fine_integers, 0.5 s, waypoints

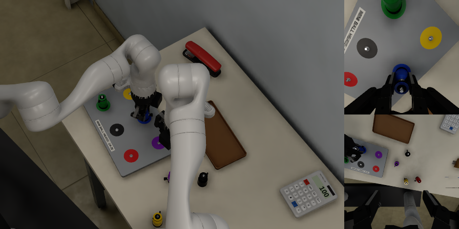R 378 -263 302, 0 0 -100, 0 -100 0, 85. L 485 -24 54, 0 0 -100, 94 35 0, 27. Camera -112 -672 1594, 37 33 -87, 70 -71 3
37759,-26291,30241,-31413,8,-10,8530,48513,-2402,5368,17921,25774,-15,2690

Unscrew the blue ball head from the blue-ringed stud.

37759,-26295,30241,-31411,9,-15,8533,48514,-2396,5471,10337,29632,-18,1726
